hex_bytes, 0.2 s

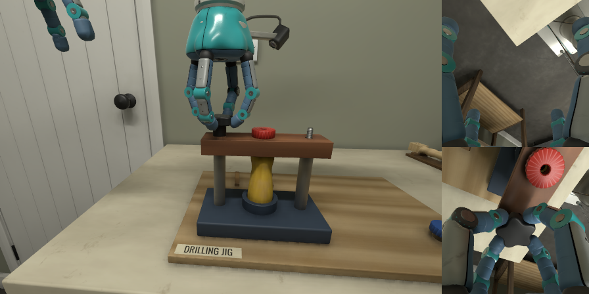R 0 44 277, 1 100 0, -43 0 -90, 30, tips 0 -19 122, 20 0 123, 0 25 123, -23 0 122. L -213 -55 226, 0 100 0, 100 0 5, 126, tips 0 73 123, 73 0 123, 0 -73 123, -73 0 123. Base. Camera 215, 0 30 95, 100 0 0

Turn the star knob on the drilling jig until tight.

7FB800800805803DB3E0F8007E082082D80084080082D83C7D4800840800800800800800800000800800800800800800800800800800800800800800800
